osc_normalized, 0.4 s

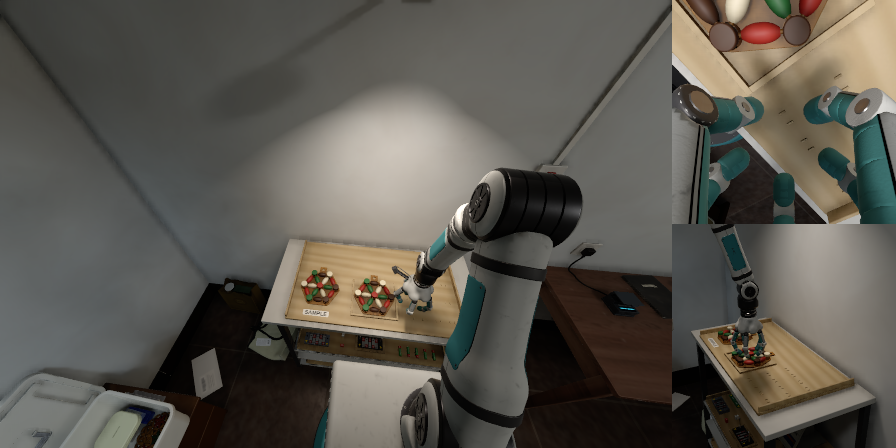R 449 -52 128, 0 1 -100, -1 -100 -1, 58, tips 0 -38 146, 35 -11 146, 21 30 146, -22 30 146, -35 -11 146. Base. Camera 23 195 954, 70 7 -71, 10 -99 0

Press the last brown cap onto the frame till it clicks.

[0.019, -0.234, 0.135, 0.000, 0.000, 0.000, 0.25, 0.000, 0.000, 0.000, 0.000, 0.000, 0.000, 0.000, 0.000, 0.000, 0.000, 0.000, 0.000, 0.000, 0.000, 0.000, 0.000, 0.000, 0.000]
